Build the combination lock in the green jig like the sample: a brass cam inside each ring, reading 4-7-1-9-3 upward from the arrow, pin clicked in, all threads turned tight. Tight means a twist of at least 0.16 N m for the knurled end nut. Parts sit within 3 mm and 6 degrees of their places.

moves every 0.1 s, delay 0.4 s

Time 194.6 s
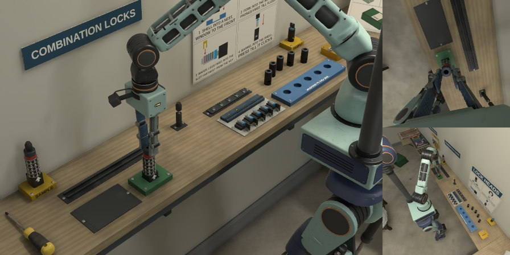C537 R473755570500600500452500588028e547642589

R500500500501552500500
R500500500501552500500
R500500500501552500500
R500500500501552500500
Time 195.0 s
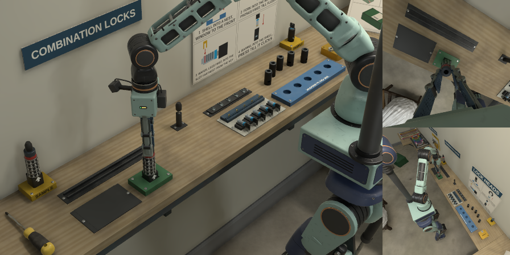C537 R473755570500600500527500596028e548641583

R501500501500551500500
R501500501500551500500
R501500500501552499500
R500500500501552499500
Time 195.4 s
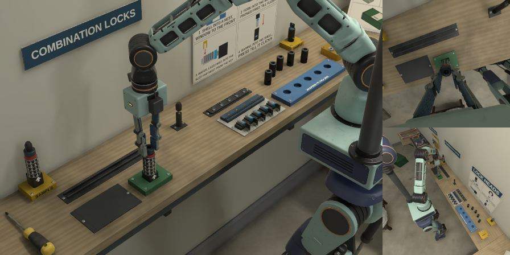C537 R473755570500600500587500550028e549641576

R501500500501552499500
R501500500501552500500
R501501500501552500500
R501501500500551499500
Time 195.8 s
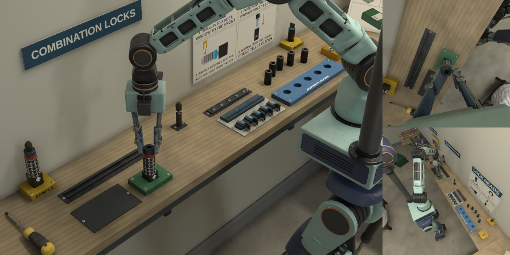C537 R473755570500600499597500475028e549641570

R501501500500548499500
R501501500501531499500
R501501500501510500500
hold
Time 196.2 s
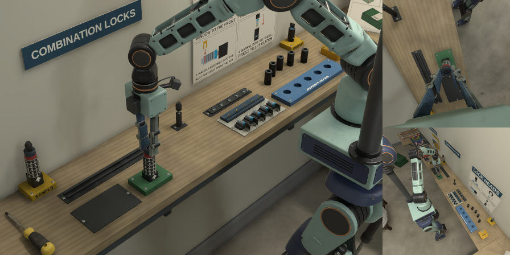C537 R473755570499600500552500415028e550642564

hold
R500501500500478499510
R500501500500457499509
R499500501499449500500
